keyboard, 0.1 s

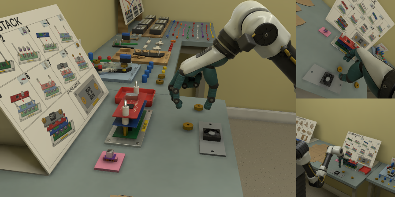R 115 293 658, 0 100 0, -99 0 16, 51, tips 15 14 125, 24 80 126, 7 79 125, -10 40 64, -22 39 59. Base. Camera 372, 1 40 92, 100 -3 0

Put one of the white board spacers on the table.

> a17 r11 w11 x1 ring 0 0 1
